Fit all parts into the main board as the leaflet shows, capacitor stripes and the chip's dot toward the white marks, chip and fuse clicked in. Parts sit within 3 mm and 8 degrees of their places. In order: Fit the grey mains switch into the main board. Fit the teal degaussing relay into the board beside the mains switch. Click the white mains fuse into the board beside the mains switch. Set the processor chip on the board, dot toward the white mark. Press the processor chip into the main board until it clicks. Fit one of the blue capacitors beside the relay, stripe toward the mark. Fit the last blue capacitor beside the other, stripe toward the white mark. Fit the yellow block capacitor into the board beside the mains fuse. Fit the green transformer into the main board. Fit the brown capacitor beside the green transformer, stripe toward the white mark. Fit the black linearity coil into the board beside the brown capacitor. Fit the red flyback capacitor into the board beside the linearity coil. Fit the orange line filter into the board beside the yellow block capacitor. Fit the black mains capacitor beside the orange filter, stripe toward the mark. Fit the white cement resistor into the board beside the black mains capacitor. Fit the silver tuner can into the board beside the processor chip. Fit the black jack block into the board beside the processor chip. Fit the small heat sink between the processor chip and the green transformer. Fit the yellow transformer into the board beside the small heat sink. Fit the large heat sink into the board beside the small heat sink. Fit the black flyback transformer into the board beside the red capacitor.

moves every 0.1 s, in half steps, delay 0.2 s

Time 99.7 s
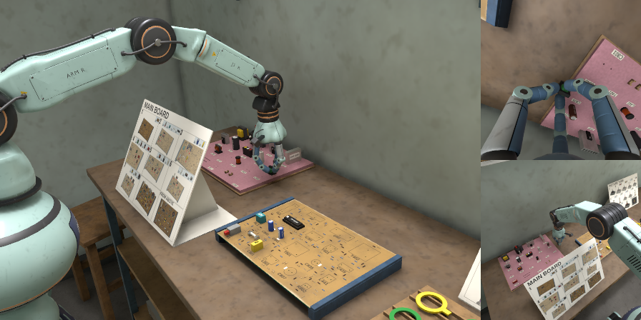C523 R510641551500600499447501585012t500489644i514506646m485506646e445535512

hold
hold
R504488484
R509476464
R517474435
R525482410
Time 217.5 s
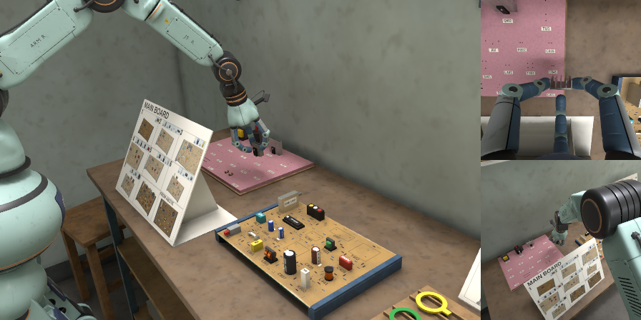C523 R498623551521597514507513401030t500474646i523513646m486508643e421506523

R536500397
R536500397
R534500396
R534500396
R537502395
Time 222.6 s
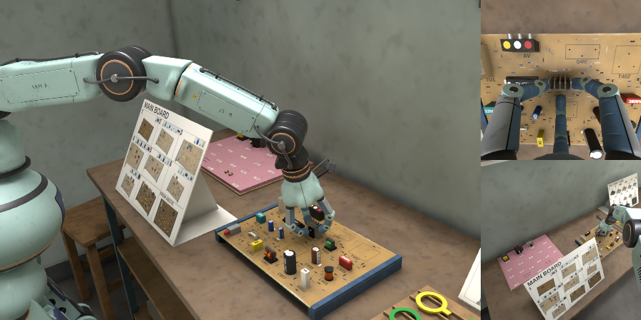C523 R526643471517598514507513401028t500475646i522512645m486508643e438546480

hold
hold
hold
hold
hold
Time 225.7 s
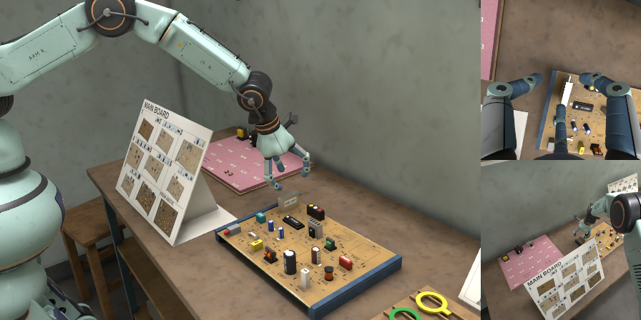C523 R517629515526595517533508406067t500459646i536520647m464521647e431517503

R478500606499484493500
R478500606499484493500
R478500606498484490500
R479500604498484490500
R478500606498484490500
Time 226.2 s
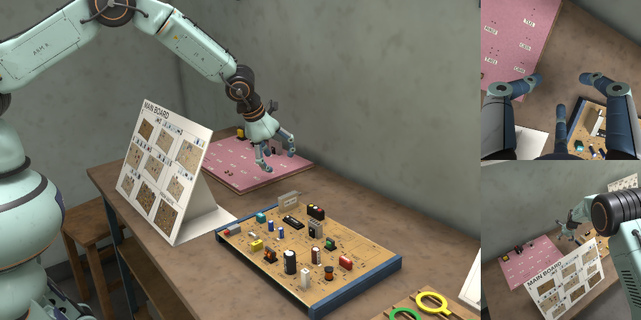C523 R511629544530593521547504412067t500459646i536520647m464521647e427513518

R478500606498484490500
R478500606498484490500
R479500604498484490500
R479500604498486490500
R478500606498486490500
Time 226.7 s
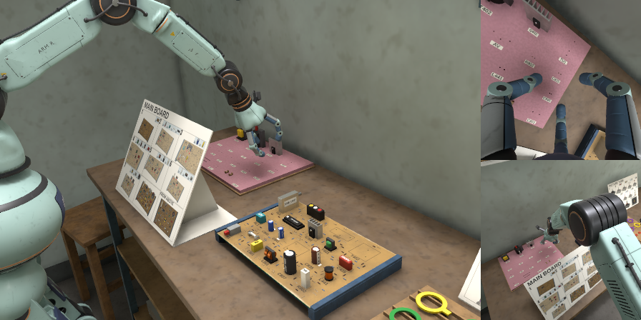C523 R506628573536591523560497420067t500459646i536520647m464521647e423514532

R478500606496484489500
R477500605496484489500
R477500605496486489500
R479500604496486489500
R478502606496486489500
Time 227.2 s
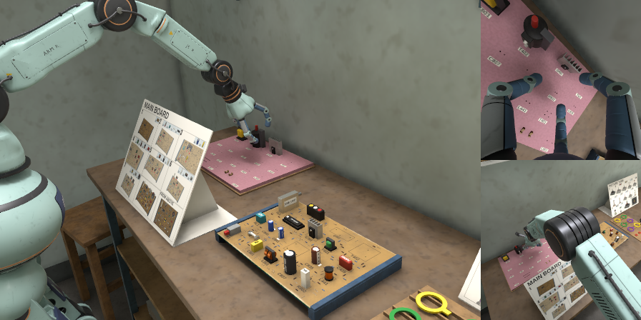C523 R500628602540588526570488430067t500459646i536520647m464521647e418520546

R479502604496486489500
R478502606496486489500
R478504606496486489500
R480508597498486490500
R482512585498488490500
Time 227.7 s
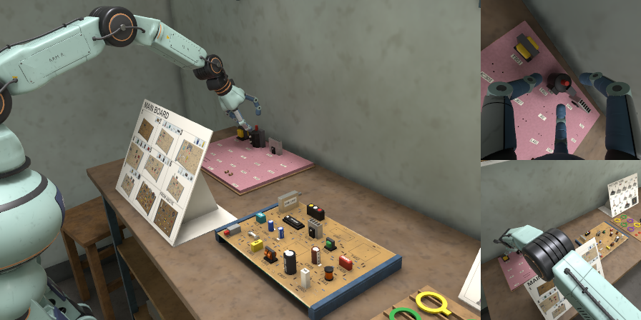C523 R494629631545585528577478440067t500459646i536520647m464521647e412532560

R488518563499492493500
R495524533500494496500
R500524509
R500512500
hold
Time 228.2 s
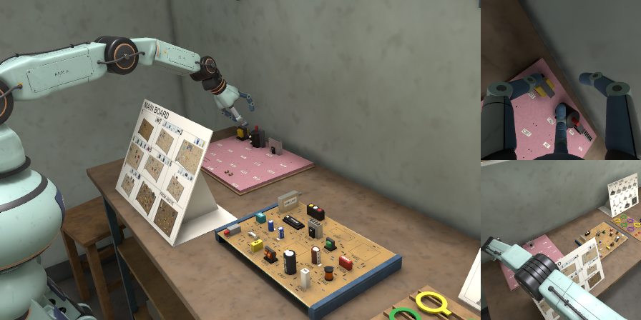C523 R490633650548582530581472449067t500459646i536520647m464521647e407551568

hold
hold
hold
R500516500t500510500i490495500m509495500
R499530502t500512500i489494500m510494500
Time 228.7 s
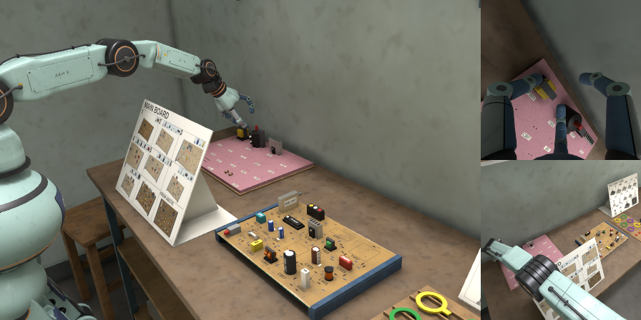C523 R490634650548582531581472449067t500459646i536520647m464521647e407552569

R499532502t500505500i496498500m504498500
R497524501t500504499i494497498m506497498
R500514500t500506498i491495497m509494497
R500506500t500508498i489494497m511493497
hold
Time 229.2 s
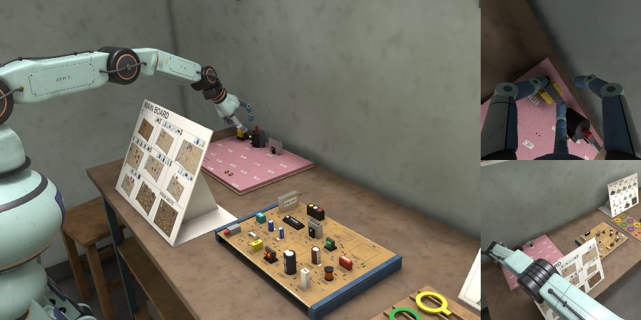C523 R490641650548582531581472449047t500468646i527516646m473517646e407558569

Rt500507499
Rt500507498m507492497
hold
Rt500506498m507491497
R500500500498500499500
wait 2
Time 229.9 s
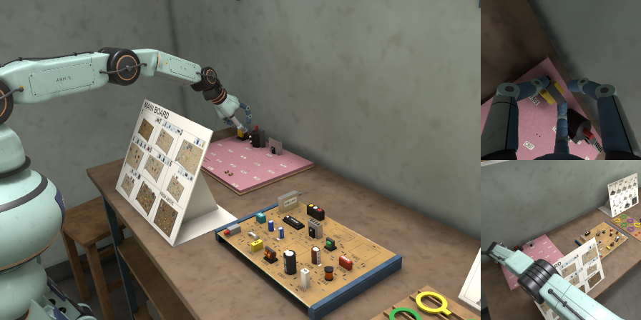C523 R490641650548582531581472449038t500470646i517510644m475517646e407558569

hold
R502480501
R501456498
R500426491
R501408480
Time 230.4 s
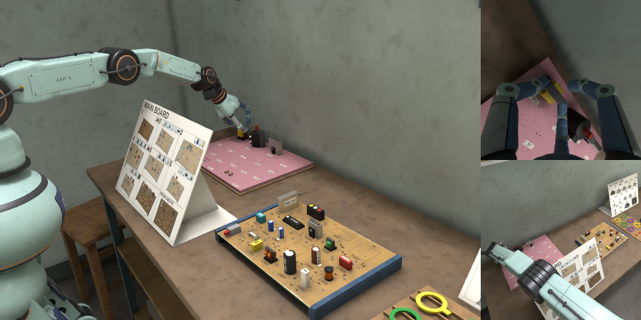C523 R490640650548582530581471449038t500470646i517510644m475517646e407558569

R505402464m506490497
R507410445
R512422428
R513438412499500502500
R514456404
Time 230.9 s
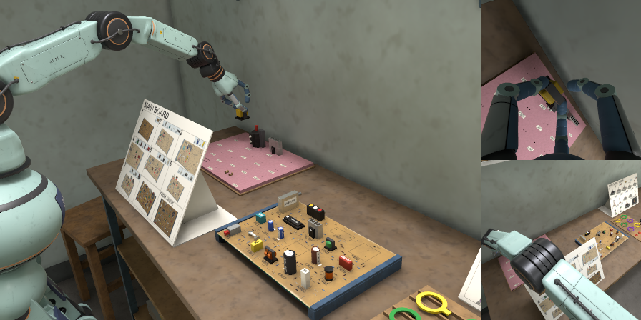C523 R491617643549582531581471449038t500469646i517510644m475516646e407530564

R515470398
R515484394
R515492394
R517496394
R517498394
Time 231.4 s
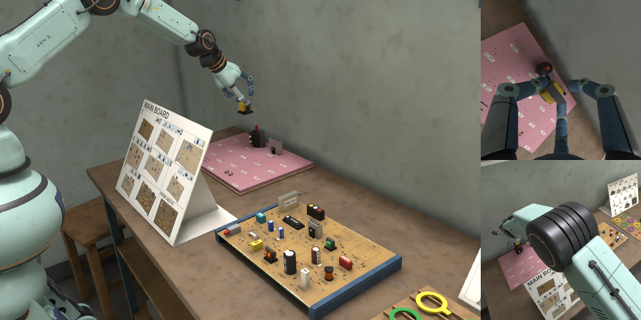C523 R495605617548582531581471449038t500469646i517510644m475516646e408508549

R516500392
R516500392
R517500394498498499500
R517500394
R516500392
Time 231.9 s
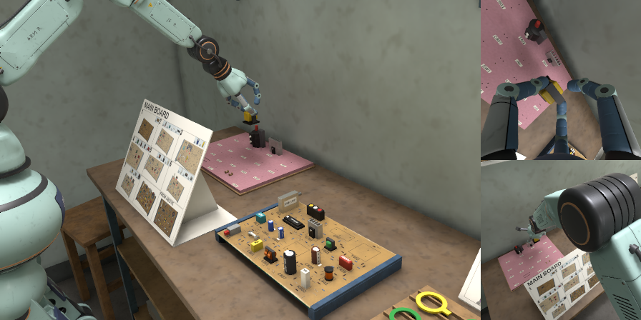C523 R499605588548582531581471449038t500469646i517510644m475516646e410498535

R514500391
R514502393
R515502394
R516500392
R515500394
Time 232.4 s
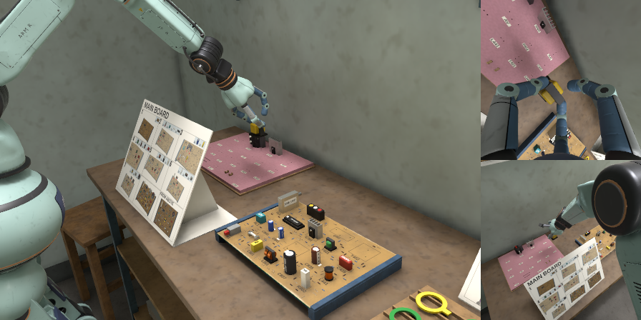C523 R504605559548582531581471450038t500469646i517510644m475516646e412494520

R515502394
R515500394
R515500394t500507498m506490497
R516500392
R515500394
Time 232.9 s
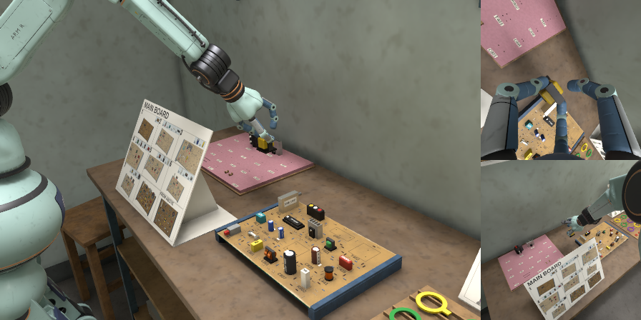C523 R508605530548582531582471450038t500469646i517510644m475516646e415493506

R515500394
R515502394
R517504394498500499500
R517510394
R514518395
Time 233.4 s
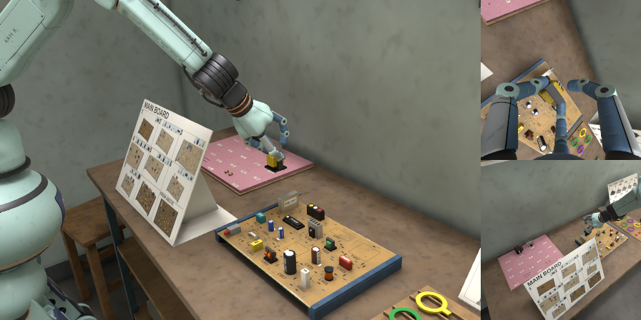C523 R512605500548582531582471450038t500469646i517510644m474515646e418496492

R514532400
R514544406
R512562419
R510578436
R507582459
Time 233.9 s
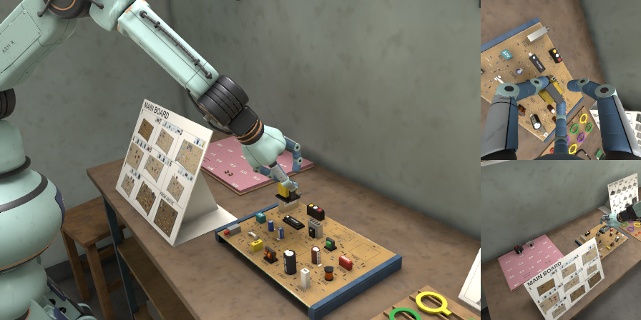C523 R516612473548582531582471450038t500469646i517510644m474515646e422506477

R504576479498500499500
R502556492
R501536498
R500518500
hold
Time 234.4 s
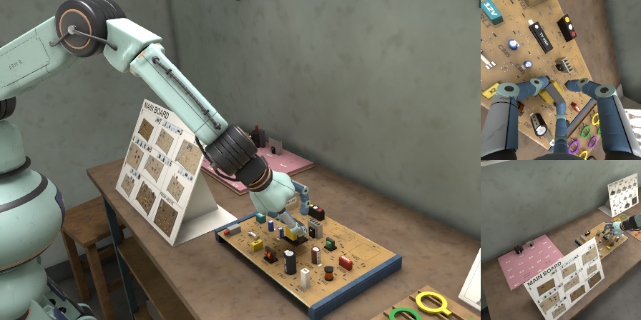C523 R518632463548582531582471451038t500469646i517510644m474515646e429522469

hold
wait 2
R500502500
R501506498503498499500
R501508498504498497500
R498508499
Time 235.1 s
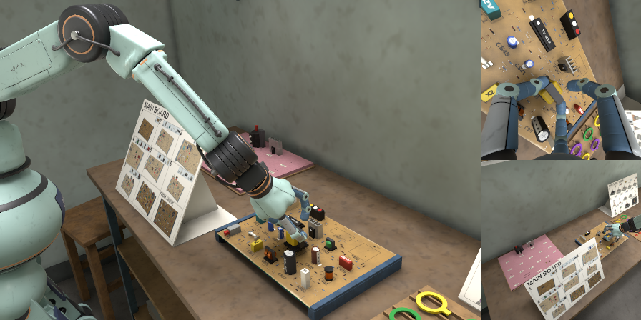C523 R518635463548582531582471450038t500469646i517510644m474515646e429523469

R497508501
R499510502
R500498500
hold
hold
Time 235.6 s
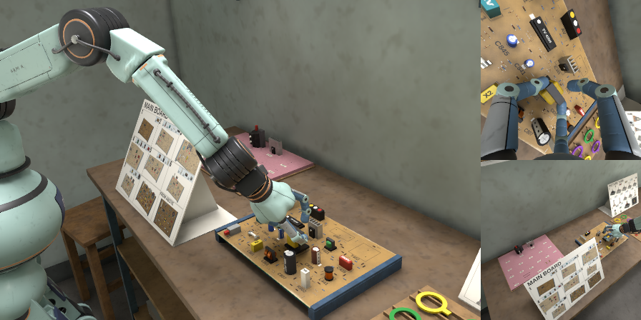C523 R518636462549581532582470451038t500470646i517510644m475516646e430525468

hold
hold
hold
R499500502501500498500
R496500503503500495500
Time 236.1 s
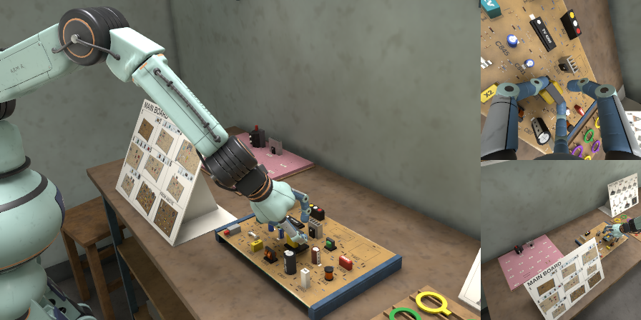C523 R518636462549581532582470451038t500469646i517510644m474516646e429525468

R497500501505500494500
R498500499
hold
R501500498
R502498501
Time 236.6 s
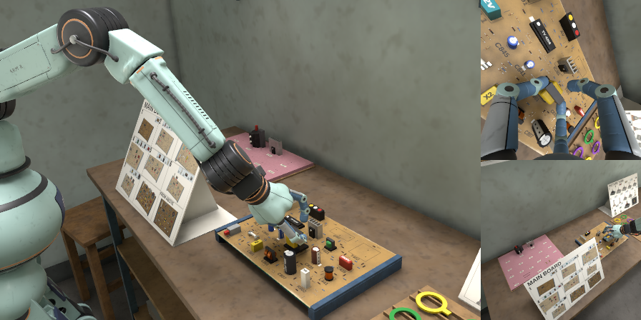C523 R518636463551579534581469450038t500469646i517510644m474516646e429525467

hold
R501500503
hold
R498502499
R498506499
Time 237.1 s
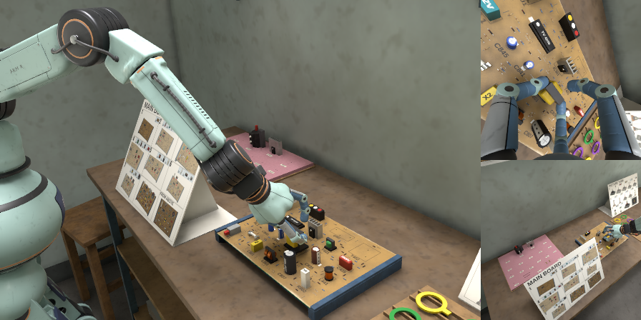C523 R518636463551579534581469450038t500469646i517510644m474516646e429525467

R500508500
R500506500
R500504500
hold
hold
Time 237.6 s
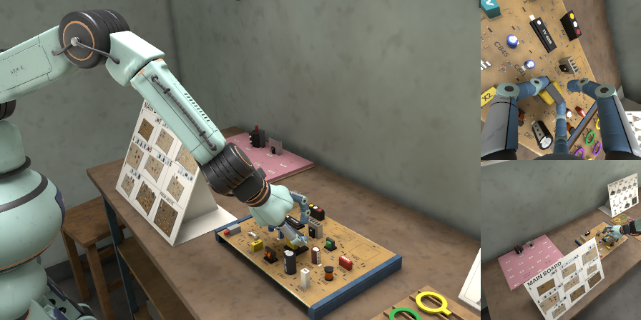C523 R518637463551579534581469450038t500469646i517510644m474516646e429526467

Rt500504499m504495499
Rt500501500m500499500
Rt500498500i502501500m498501500
Rt500496500i504502500m496501500
Rt500490500i513507501m492504500
R500502500t500481500i522512503m482509500
Rt500486500i520512502m486507500
Rm491505500
Ri507504500m498501500
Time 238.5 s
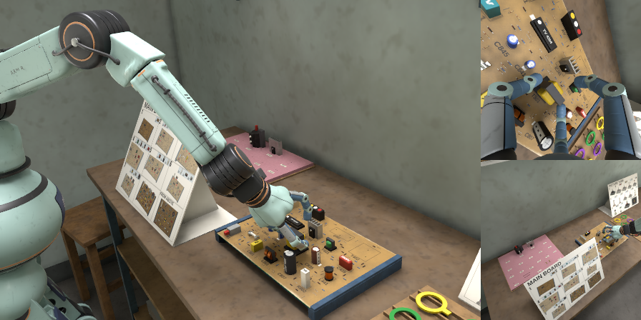C523 R518637463551579534581469450068t500455647i532518646m462522647e430526467

hold
hold
hold
R500490500
R499468502
R498456517501504503500
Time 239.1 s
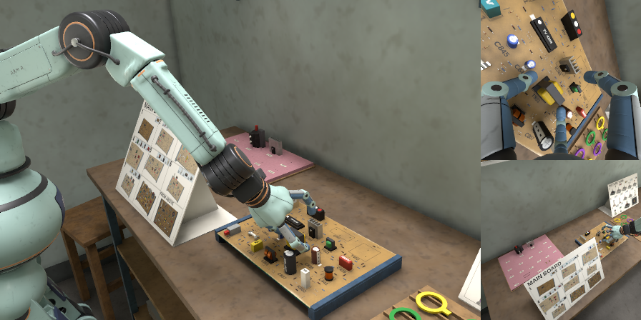C523 R518637463551579534581469450082t500451647i542524646m457525647e430526467

R497458550503510508500
R497468581505514512500
R497480599507516513500
R495490603507518513500
R495494605507518513500
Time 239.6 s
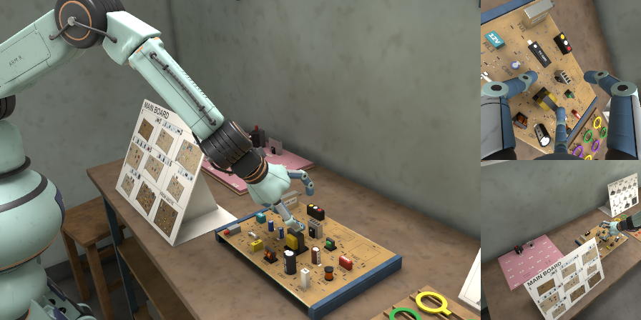C523 R517628472550580533579474444082t500451647i542524646m457525647e428516474

R495496607507518513500
R495498607507518513500
R495498607507518513500
R495500605507518513500
R496500606508518511500
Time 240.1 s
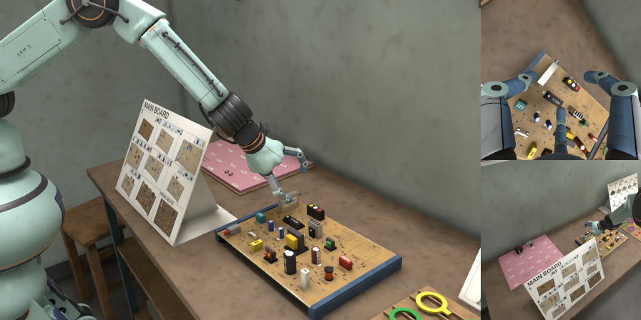C523 R516626501546584530570487430082t500451647i542524646m458525647e428510492

R496500606508518511500
R496498606505518512500
R495498605505520512500
R496500606505520512500
R496500606505520512500
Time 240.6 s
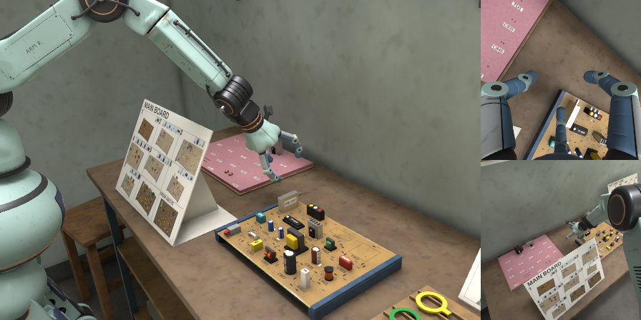C523 R515626530541587527558498418082t500451647i542524646m458525647e427510508

R496500606505520512500
R495500607506520510500
R494500606506522510500
R494500606505522512500
R496502606505520512500
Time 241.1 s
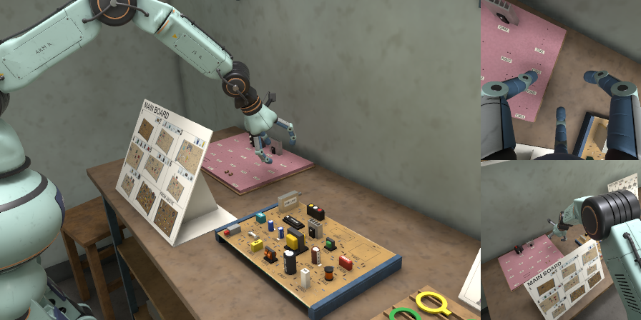C523 R513626558537590524541507409082t500451647i542524646m458525647e426514524

R496504606506520510500
R496508606504522509500
R495512605504522509500
R495520594504518509500
R497532577504516506500
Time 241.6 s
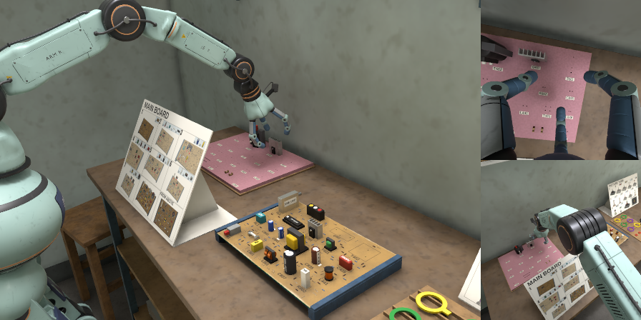C523 R512627587532593520521514403082t500451647i542524646m458525647e425526539

R499538551503512504500
R499536524501506503500
R499526506502502501500
hold
R501502498
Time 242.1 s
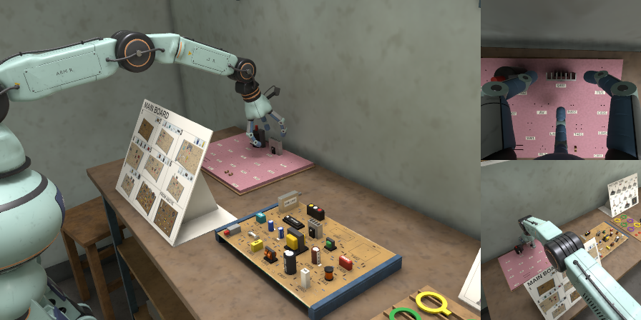C523 R511636605529594518507516402082t500451647i542524646m458525647e424547548

hold
hold
hold
R503514499t500511500i491495500m509495500
R503528499499500502500t500503500i497498500m503498500
R501530498t500506499i492495499m508495499
